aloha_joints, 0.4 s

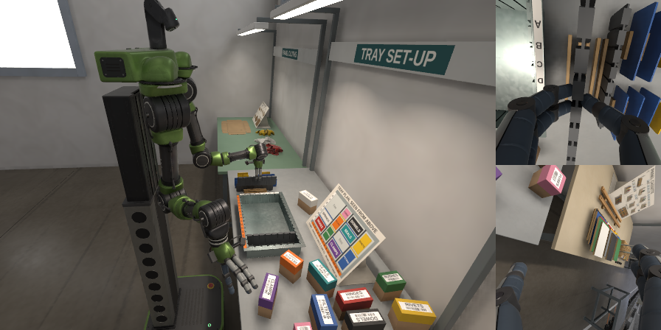R joints 56 -15 132 0 -106 1, 299 -545 1136, 42 -65 -63, 35 -53 77, 126, tips 0 -75 146, 12 74 147, -12 74 147. L joints 7 4 95 -42 -92 -100, 482 350 1003, 0 3 -100, -1 100 3, 6, tips 0 11 144, 12 -13 146, -12 -13 146. Torso joints 842. Base. Camera 257 -1029 1791, 10 89 -45, 99 -10 2
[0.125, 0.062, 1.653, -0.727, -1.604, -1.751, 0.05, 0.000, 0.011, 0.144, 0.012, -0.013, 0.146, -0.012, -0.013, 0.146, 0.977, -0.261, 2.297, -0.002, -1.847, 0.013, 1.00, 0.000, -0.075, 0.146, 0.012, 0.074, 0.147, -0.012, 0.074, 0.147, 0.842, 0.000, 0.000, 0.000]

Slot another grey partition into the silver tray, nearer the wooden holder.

[-0.103, 0.095, 1.643, -0.705, -1.797, -1.612, 0.00, 0.000, -0.012, 0.131, 0.012, 0.008, 0.136, -0.012, 0.008, 0.136, 0.977, -0.261, 2.297, -0.002, -1.847, 0.012, 1.00, 0.000, -0.075, 0.146, 0.012, 0.074, 0.147, -0.012, 0.074, 0.147, 0.842, 0.000, 0.000, 0.000]
